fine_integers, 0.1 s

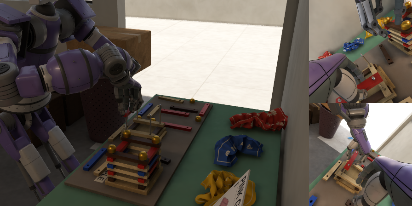R 466 -124 187, 0 0 -100, 1 100 0, 28, tips 14 25 124, 24 68 125, 6 68 125, -10 40 66. L 415 12 127, 0 0 -100, -100 -1 0, 15, tips 15 -33 124, 24 -62 125, 7 -62 125, -10 -43 56. Base. Camera 922 -1007 634, -34 85 -39, 93 37 1
46648,-12395,18687,-152,-31405,-10,2759,1438,2535,12442,2379,6784,12545,640,6804,12529,-991,4034,6603,41543,1214,12676,-22301,22071,-7,1460,1523,-3265,12382,2408,-6202,12534,673,-6247,12530,-997,-4275,5585,0,0,0

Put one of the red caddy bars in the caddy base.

46643,-12394,18685,-151,-31405,-10,2753,1451,2520,12445,2377,6791,12544,636,6739,12532,-989,4035,6614,41544,1213,12375,-22299,22071,-7,8,1718,-5118,11690,2178,-5150,12239,601,-5259,12132,-995,-4278,5578,-11,3,-1
